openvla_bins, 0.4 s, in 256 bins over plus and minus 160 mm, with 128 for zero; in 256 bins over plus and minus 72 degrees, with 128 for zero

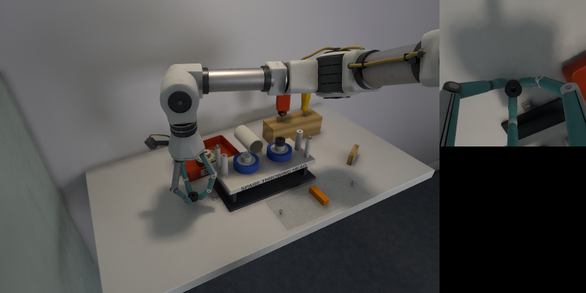R -70 129 772, 4 81 58, 54 -51 67, 22, tips 0 -17 199, 15 9 199, -16 9 199. Base. Camera 586, -4 -81 -58

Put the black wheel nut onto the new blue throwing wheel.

141 71 96 127 123 125 10 128 128 128 128 128 128 128 128 128 128 128 128
